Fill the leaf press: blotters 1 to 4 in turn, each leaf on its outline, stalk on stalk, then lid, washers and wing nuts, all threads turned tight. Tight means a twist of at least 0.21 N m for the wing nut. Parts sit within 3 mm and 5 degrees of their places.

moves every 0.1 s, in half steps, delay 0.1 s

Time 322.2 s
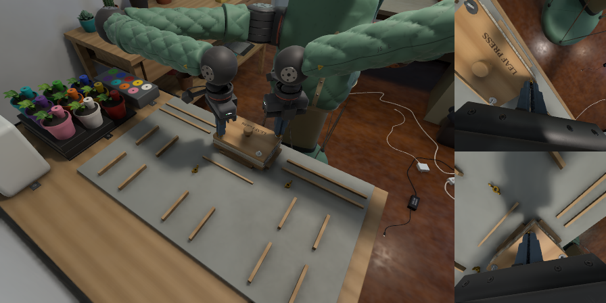C548 R495631379500600500456500590002e406586465 L539631378500600500598500517003e647521344

R502498502500578500500e502494498 L502498500500578502500e505546469
R502498502500604500500 L502498502500604500500
R502498502500614500500e502490498 L502498502500616500500e504560463
R502498502500616500500 L500498502500618502500
R502498500500616500500 L500498502500616502500e505560467
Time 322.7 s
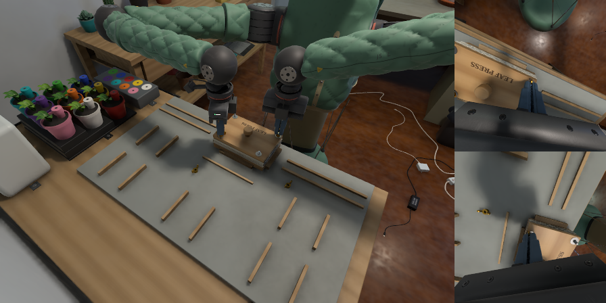C548 R495631379500600500520500598002e406584466 L539631378500600500589500454002e649530338

R502498500500618500500 L500498502500616502500
R502498500498618500500e502490498 L500498502500618500500e500552474
R502498502498616500500 L502498502500616500500
R502498502498618500500e502488500 L502498502500618500500e500552476
R502498502500616500500 L502498502500616500500
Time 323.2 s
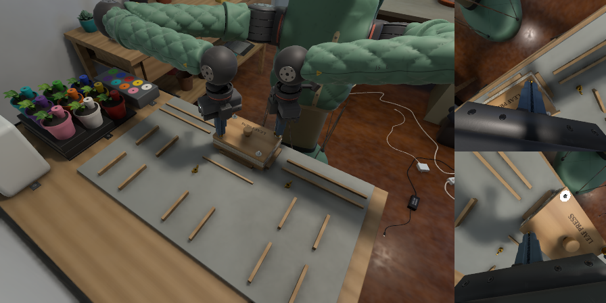C548 R495631379500600500595500532002e406581466 L539631378500600500504500400002e651543332

R502498500500616500500 L502498502500614500500e501548480
R502498500500612500500 L502498502500612500500
R502498500498592500500e502492498 L502498502500592500500e500538486
R502498502500564500534 L502498502500564500534
R500498502500514500500 L502498502500514500500
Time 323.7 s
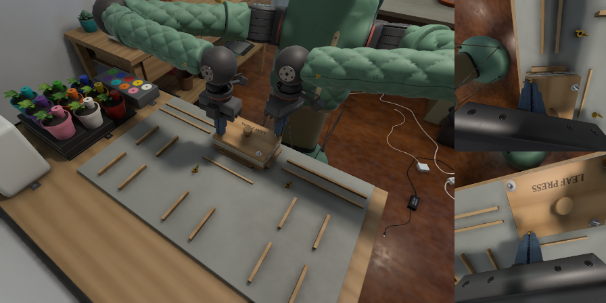C548 R495631379500600500580500440002e406578467 L539631378500600500420500440002e652553327

R500496502500466502500 L502498502500466500500e500496500
R502496502498422502500 L502496502500422500500
R504496501500398500500e501512492 L502496502500398500500e498470510
R502498502500386500500 L502498502500386500500
R502496500500384500500 L502496502500384500500e496466513
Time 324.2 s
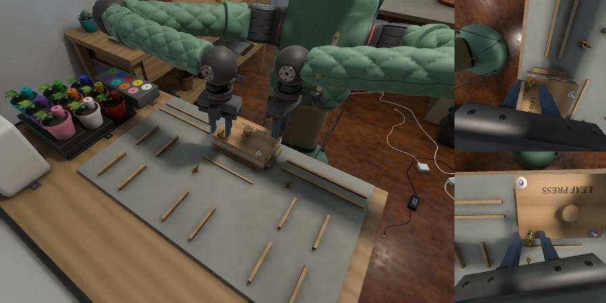C548 R495631379500600500596500471036e406579467 L539631378500600500446500416036e651550329

R502498502500384500500 L502498502500384500500e494462515
R504496499500384500500 L502496500500384502500
R504498501500384502500e501514492 L502498502500384502500e493462517
R502496500500382502500 L504498501500384500500
R502496502500384500500e501512494 L502496502500384500500e487456522
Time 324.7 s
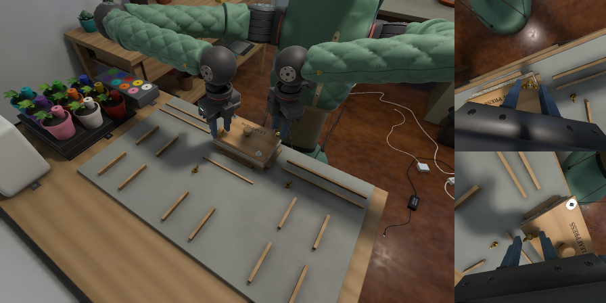C548 R495631379500600500566500576036e406583466 L539631378500600500554500416036e650536335

R502498502500386500500 L502498502500384500500
R502496502500386500500 L502496500500384500500e488456526
R502498500500388502464e501512492 L502498502500388500464
R502498500500408500500 L502496500500410502500
R504496501500436500500 L502496502500436502500
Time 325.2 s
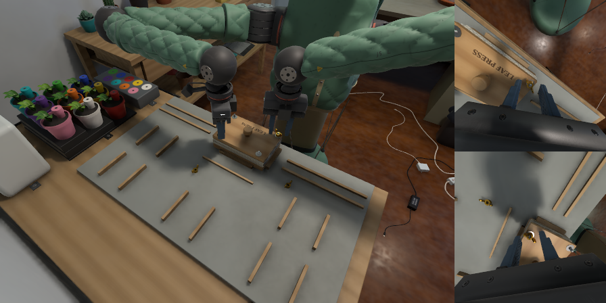C548 R495631379500600500479500598036e405585466 L539631378500600500600500493030e648525341

R504498501500480500500 L504498499500480500500e492498501
R502498500498522500500 L502498502500522500500
R502498500500540500500 L502498502500540500500
R502498500500538500500 L502498502500538500500
R502498500500522500500 L502498502500524500500
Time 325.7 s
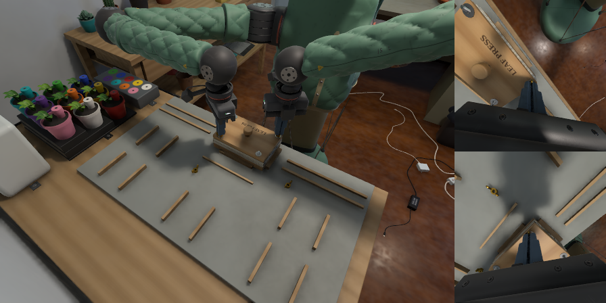C548 R495631379500600500467500595002e405586465 L539631378500600500600500505002e648524342

R502498502498510500500
hold
hold
R502498502500528502504e501496496 L502498502500528500504e498518488
R502498502500558500500 L502498502500558500500
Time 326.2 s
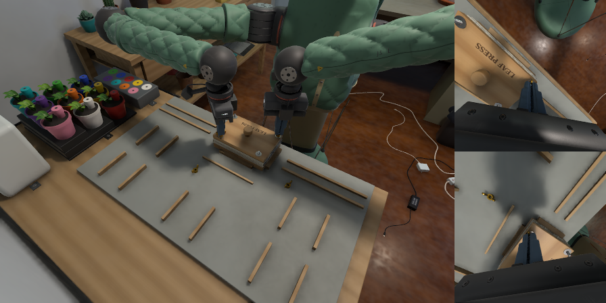C548 R495631379500600500477500597002e405586466 L539631378500600500600500495002e648526341

R502498500500582500500 L502498502500582502500e504544473
R502498500500594500500 L502498500500594502500
R502498500500600500500e502490498 L502498502500600500500
R502496500500598500500 L502498502500598500500e502550473
R502496500500590500500 L502498502500590500500
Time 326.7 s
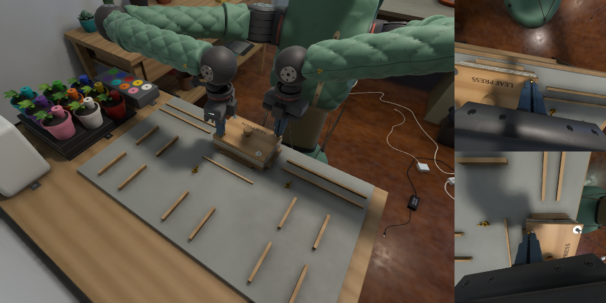C548 R495631379500600500544500590002e406583466 L539631378500600500574500432002e650534336

R502496500498578500500 L502498502500578500500
R502496500498560502504 L503498504500558500500e498530484
R502496500500544500500 L501498504500542500504
R502496500500526500504 L501498504502526500500
hold
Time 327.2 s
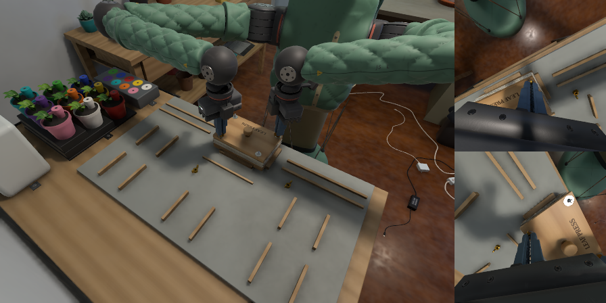C548 R495631379500600500587500549005e406581466 L539631378500600499523499403004e651541332

R502496500498504500504 L503498504500504502504
hold
L503498504500502500500
hold
hold
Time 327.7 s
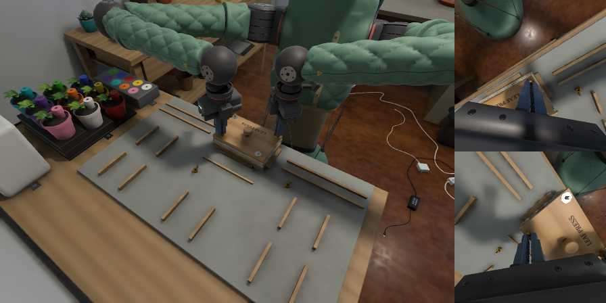C548 R495631379500600500589500545005e406581466 L539631378500600499518499402004e651542332

R502496500500502500518 L503498504502502500520
hold
hold
hold
R502492500 L502492502
R502486500498502500500 L502484500
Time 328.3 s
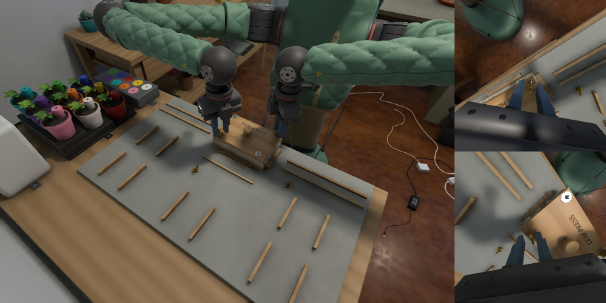C548 R495631379500600500590500544023e406581466 L539631378500600500517500402024e651542332

R499478496498506500500 L503476493500496500500
R495472491500514500500 L504472483500492500500
R487474482500522500500 L505476467500488500500
R480486473500532500500e505492491 L507486450500484500500e522504501
R475494465500542502503 L508494434500478500503
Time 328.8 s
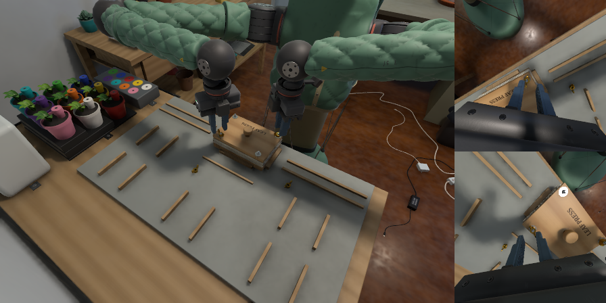C548 R493626377500600500593500536023e406579466 L539626375500600500522500402024e654541333

R469496458500552502500 L510496422498472500500
R465500453500560500500 L511502411498468500500
R460510449500564500500 L511510411500468502500e523518494
R460522451498562500500 L510524418500470500500
R467538456498554500500 L510538432498476500500
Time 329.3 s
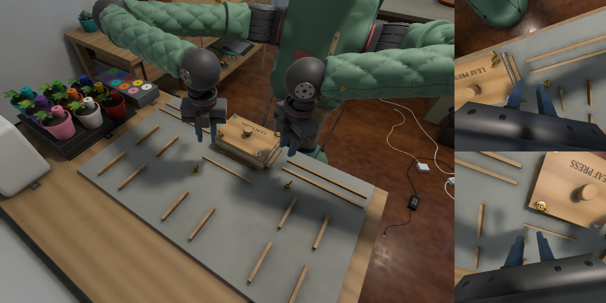C548 R484627365500600500599500489026e407579464 L541627354500600501545500411027e662543332

R472548464498546500500e505518479 L507550450498482500500
R479552471500536500500e505516479 L505552465500486500500
R485542478500528500500 L505544479500492500500
R492530487500518500500 L503530491
R495512495498510502500 L502514500
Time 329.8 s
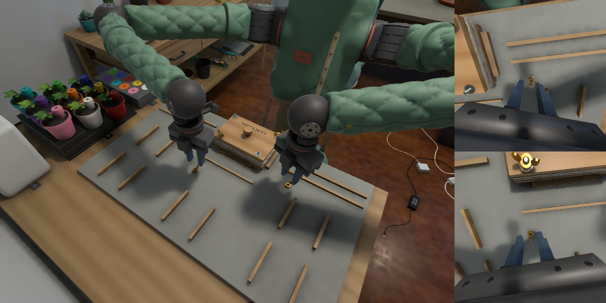C548 R477639356500600501588500452026e407582461 L542639341500600501559500419027e663549330

R500502498
hold
hold
R502498502
L502498500500498500500
hold
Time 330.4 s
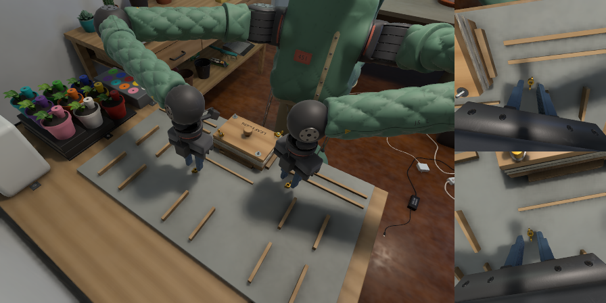C548 R476641355500600500585500448026e407583460 L542641341500600500559500419027e663551329

hold
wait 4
R502504502500508500500 L504504501500494500500
R504512501500514500500 L504512501500490500500
R504518501500512500500 L504520501
R502520500 L502522502
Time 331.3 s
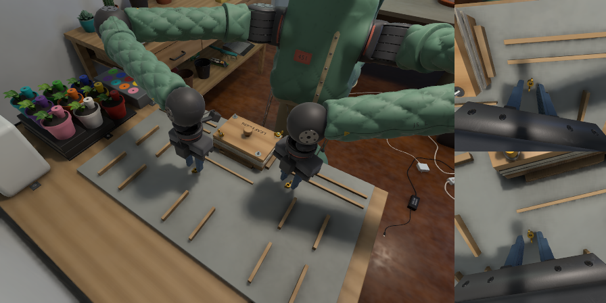C548 R476643355500600500582500443026e407584460 L543643341500600500563500422027e663551329

R502518500 L502518502e489512494
R502512502 L502512502
hold
hold
hold
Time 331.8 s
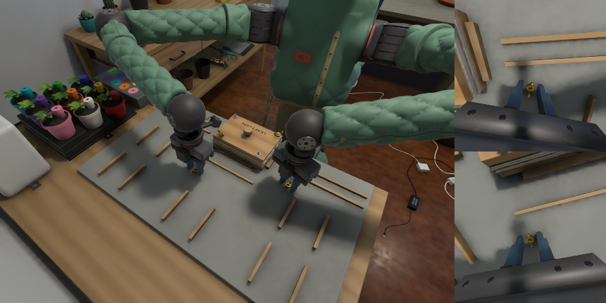C548 R476647355500600500581500442026e407586460 L543647341500600500563500422027e662552329

R502498500500500500473 L502498500500498500473
hold
hold
R502496502
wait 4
R505480505500498500500 L501480504500502502500
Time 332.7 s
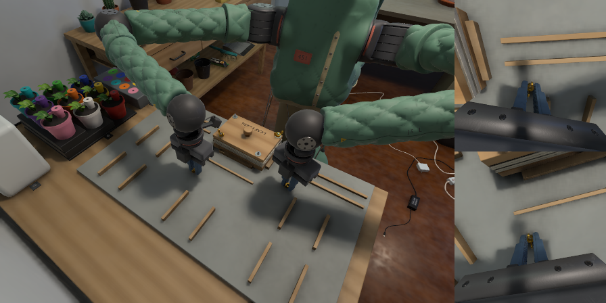C548 R476647355500600500581500442013e407586460 L543647341500600500564500423013e662552329

R510458511500492500500 L497458507
R518426524500484500500 L490428512498506500500e491474509
R527408534500474500500e503466506 L482410517498508500500e484464513
R538412551500462500500e501466510 L475412524500510500500e475468510
R548432562500452500500e500476512 L470432527500512500500e466480505
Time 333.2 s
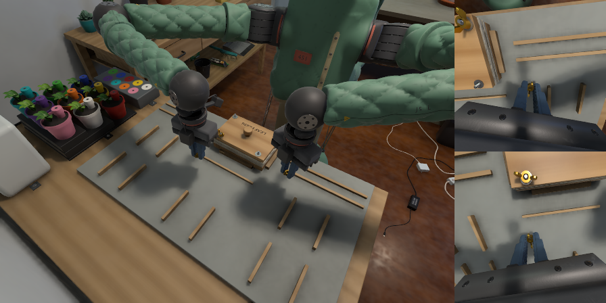C548 R480632360500600500589500454013e407581463 L540632344500600500560500420013e662547331

R556464576502442500500 L462464530500516500500e453492499
R564484587502434500500 L455484535500518500500e443500495
R569496593502428500500 L455496537500518500500e440506493
R568498591500430500500 L457498537500518500500e443508495
R564502585500436500500 L461500534500518502500e447508496
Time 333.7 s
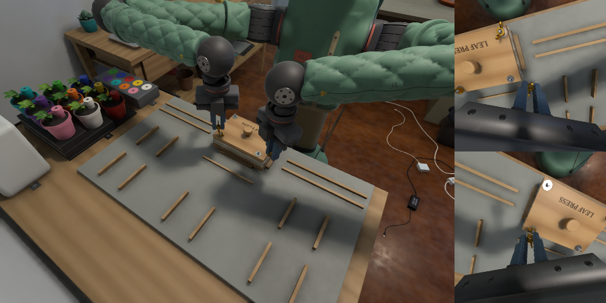C548 R495626381500600500600500509013e406577468 L529626352500600500548500412013e652542332

R556504574502444500500 L466504529500514502500
R545506558502454500500 L473508524500512502500
R535510543502466500500 L481510519500510500500
R523508529500478500500 L486508512
R515504520500488500500 L491504509500504500500
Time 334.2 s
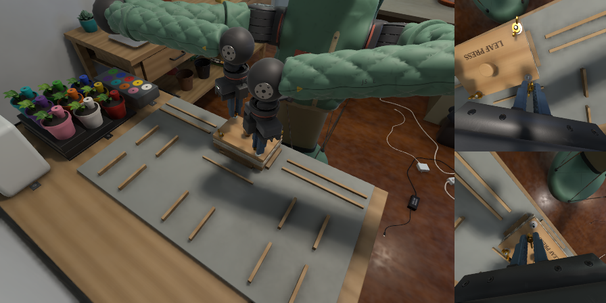C548 R507628397500600500587500549013e405578469 L521628358500600500537500407013e641543332

R507500509500494500500
R507498503
hold
hold
hold
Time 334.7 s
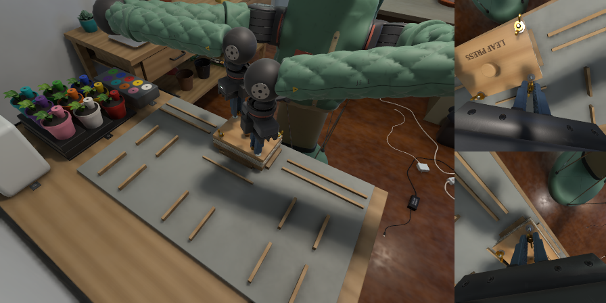C548 R508629398500600500585500553013e405579469 L520629359500600500536500407013e640543331

R499500506 L509500503
R498502512 L513502506
R496504513 L515506506
R498506510 L513506506
R499508506 L510508502
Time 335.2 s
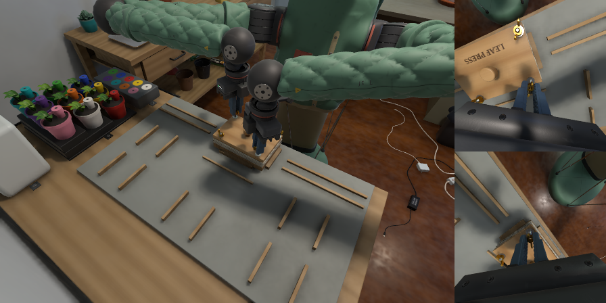C548 R507630400500600500585500552013e405580471 L522630360500600500536500407013e641544331

R502508502 L506508501
R502508500 L502508502
R502508500 L502510502
R502508500 L502514502
hold
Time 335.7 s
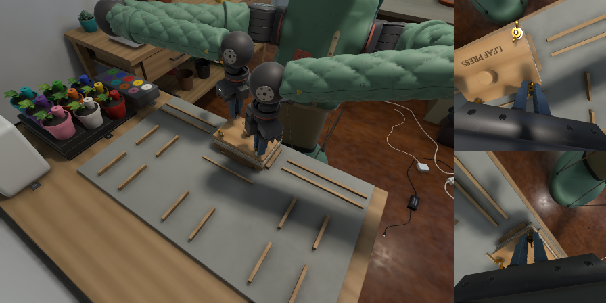C548 R507632401500600500585500552013e404581472 L523631360500600500536500407013e642545331

R502500500 L500512502
hold
R502500500 L502506502
hold
R502500500500506500500 L502502502500504500500
R502500500500528500500 L502500502500528500500e493514495
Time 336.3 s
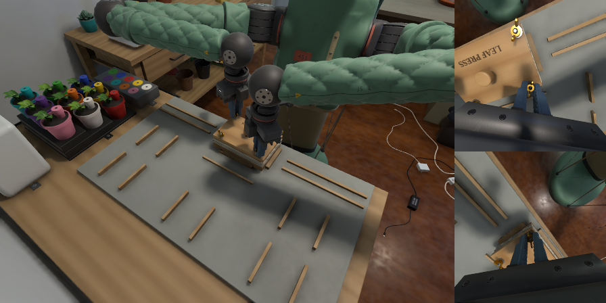C548 R507633401500600500585500552013e404582472 L522633360500600500536500407013e641546330

R502500500500556500500e500492502 L502500502500556500500
R502500500498584500500 L502500502500584500500
R502500500498604500500 L502500502500604500500e499544482
R502500500500614500500 L502498500500614500500
R502500500500616500500 L502498500500614500500e498542484
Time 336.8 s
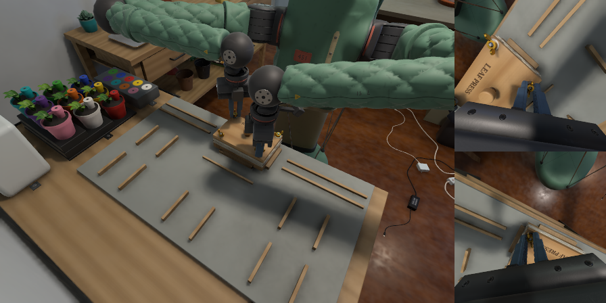C548 R507633401500600500600500500013e404579472 L522633360500600500481500402013e642551328

R502500500500614500500 L502498500500612500500
R502500502498616500500e502488502 L502498500500614500500e498542486
R502500502500616500500 L502498500500614500500e496538488
R502500502500610500500 L502498500500610500500
R502500502500592500500 L500498500500590500500e495532491
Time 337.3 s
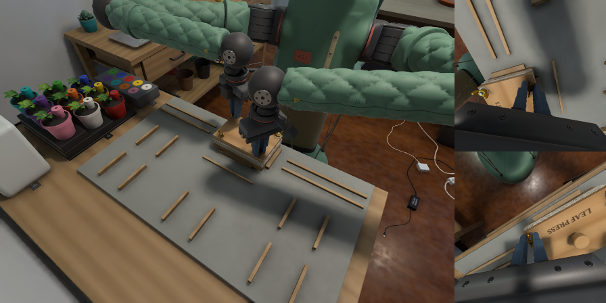C548 R507633401500600500551500414013e405576473 L522633360500600500406500465013e642560325

R502500502500566500523 L502498500500562500523
R502500502500516500500 L502498502498514502500
R502498502500466502500 L502498502498466502500e498498500
R502496502500424502500e499508496 L503496504500424500500e493480505
R502494502500398500500 L501494504500398500500
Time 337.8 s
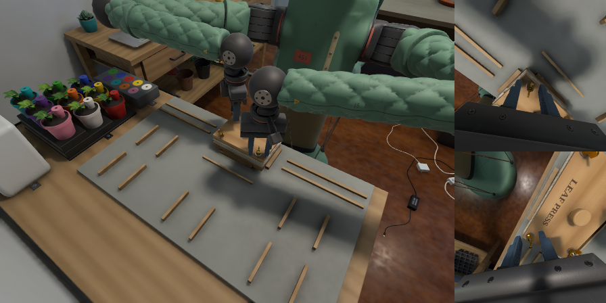C548 R506633401500600500519500402036e405575473 L522633360500600500400500499036e643563324

R502494502500388500500 L502492502500388500500e493472509
R502492502500382500500 L502492502500382500500e493472509
R504490501500384500500 L502490500500384500500e494468511
R504490499500384500500e499512494 L502490502500384500500e492468511
R502490500500384500500e499512494 L502488502500384500500e492466513
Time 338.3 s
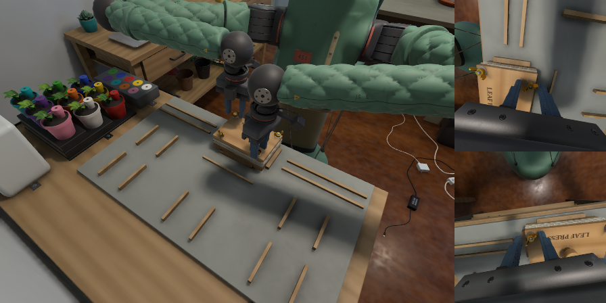C548 R507632401500600500592500461036e405578473 L522632360500600500445500416036e642554327

R502492502500386502500e499514494 L502490502500386500500e492466513
R502494502500382502500e499520494 L502494500500382500500e492466513
R502496500500384500500 L502496500500384500500e488466516
R502498500500384500500 L502498502500384500500
R502498502500390500464e499518494 L502498502500390500464e487466518
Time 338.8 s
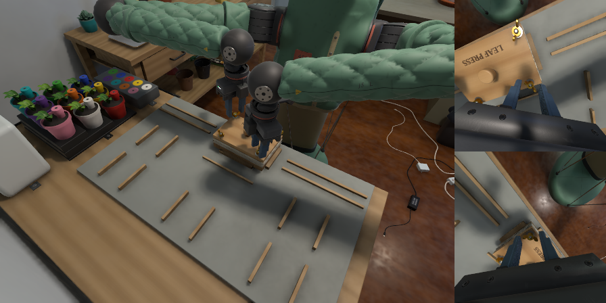C548 R507631401500600500580500560036e404581472 L522631360500600500545500411036e641543332

R502498502500406502500 L502496502500408500500
R502496502500434500500 L504496501500434502500
R504496501500486500500 L504498501500484502500
R504496499500536500500 L502498502500534500500e494520489
R504496499500576500500 L502498502500576500500
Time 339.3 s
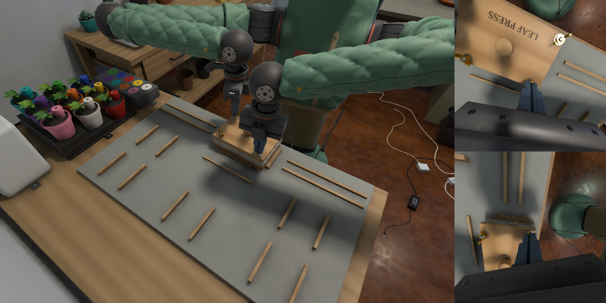C548 R506631401500600500527500596002e404584471 L522631360500600500590500456002e640536335

R502496502500602500500e500488502 L502498502500602500500e498548476
R502496500500616500500 L502498502500618500500
R502496502500616500500 L502498502500618500500e498552476
R502496502500618500500 L502498502500618500500
R502496502500616500500e502486502 L502498502500616502500e497548482
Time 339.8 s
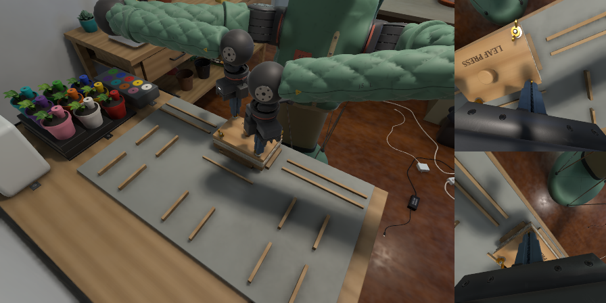C548 R507631401500600500591500542002e404580472 L522631360500600500525500403002e641545330

R502496502500618500500 L502498502500618500500
R502496502500616502500 L502498502500616500500e497548482
R502496502500614500500 L502498502500614502500e500546484
R502496500500616500500 L502498500500614500500
R502496500500616500500e502488502 L502498500500616500500e496542486
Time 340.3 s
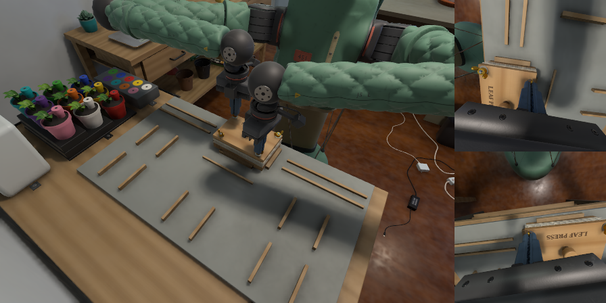C548 R507631401500600500582500443002e405576473 L522631360500600500429500429002e642556326

R502496502500614500500 L502498500500614500500
R502496502498594500500 L502498502500594502500e497532490
R502496502500564500534 L502498502500564502534
R502496502500514500500 L502498502500514500500
R502496502500466502500 L502498502500466500500
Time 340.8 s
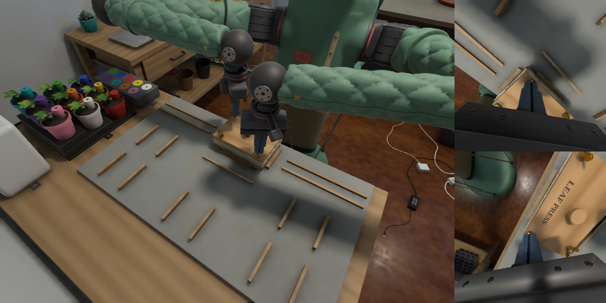C548 R507631401500600500510500400002e405573474 L522631360500600500400500508002e643563324

R502496502500422502500e499512494 L502496502500424500500e495486505
R504498501500398500500 L502496500500398500500
R504498501500386500500e497518494 L502496502500384500500e493472509
R502498500500386500500 L502498502500384500500
R502496500500382500500 L502496502500382502500e494468511
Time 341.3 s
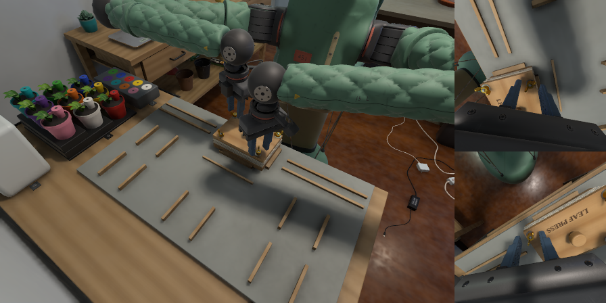C548 R507631401500600500568500427036e405576473 L522631360500600500416500446036e642558326

R502498502500384500500 L502498500500384502500
R502498502500384502500e499516494 L502496500500386500500e490464514
R502498502500382502500 L502498502500384500500
R502496502500384500500 L502496502500384500500e488466514
R502498502500386500500 L502496502500384500500
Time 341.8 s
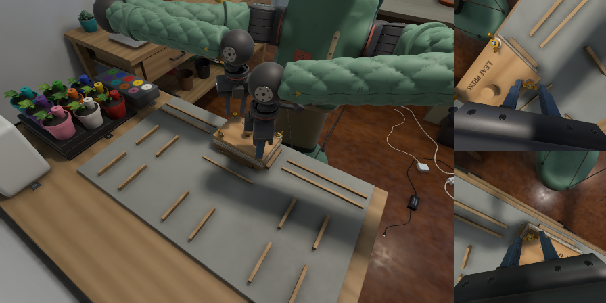C548 R506631401500600500597500523036e404579472 L522631360500600500505500400036e642547330

R502496500500386500500e499516494 L502496502500386500500e487462518
R504498499500386502464 L502496502500386500464
R504496501500406502500 L502496500500406500500
R502498502500436500500 L502498502500436502500e489484510
R502498500500486500500 L502498502500486502500
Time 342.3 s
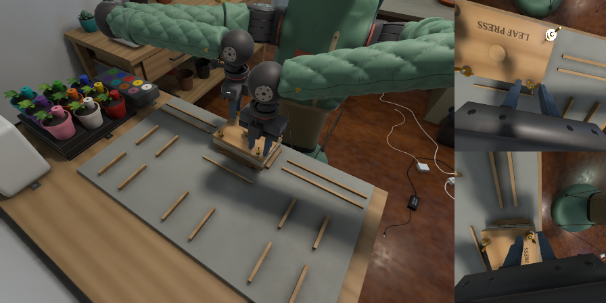C548 R507631401500600500530500595009e404584471 L522631360500600500588500453015e640536335

R502498502500534500500e500494502 L502498502500534500500
R502498500500576500500 L502498502500578500500
R502498502500604500500 L502498502500604500500e500550476
R502498502500616500500 L502498502500618500500
R502498502500616500500e500490502 L502498502500618500500e500552476
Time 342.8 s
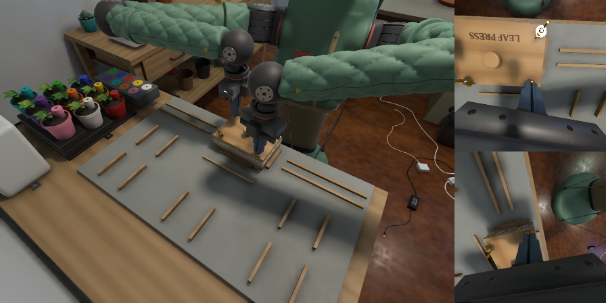C548 R507631401500600500566500575002e404582472 L522631360500600500563500422002e641541332

R502498502500618500500 L502498502500618500500
R502498502500616500500 L502498502500616500500e499548480
R502498502500616500500e502490502 L502496502500616500500
R502498502500616500500 L502496502500616500500
R502498502500616500500 L502496502500616500500e498546484
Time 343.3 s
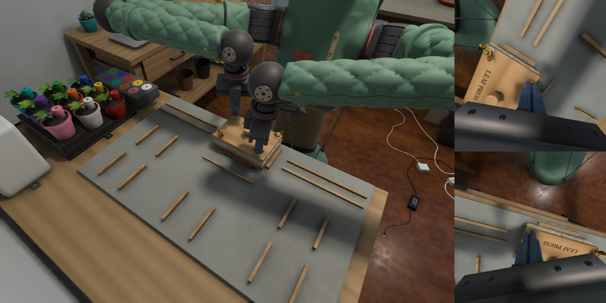C548 R506631401500600500598500481002e405578473 L522631360500600500464500407002e642552328

R502498502500616500500 L502498502500616500500e496540486
R502498502500614500500 L502496502500614500500
R504498501500614500500e502486500 L502496502500614500500e496540486
R504498501500592500500 L502496500500592500500
R504498501500570500500 L502496502500570500500
